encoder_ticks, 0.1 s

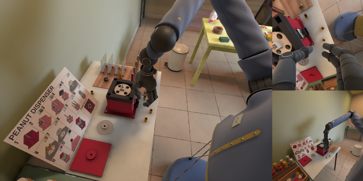R joints 131 24 -113 125 -64 27 24, 573 -25 174, 0 0 -100, -97 23 0, 30, tips 0 -27 176, 15 25 178, -15 25 178. Torso joints 498. Base. Camera 402 451 788, 28 -61 -74, -89 -46 5
3535,2316,765,3474,1317,2357,2321,30,0,-27,176,15,25,178,-15,25,178,498,0,0,2048

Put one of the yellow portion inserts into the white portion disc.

3491,2307,759,3509,1333,2293,2440,30,0,-26,176,15,25,178,-15,25,178,499,0,0,2048
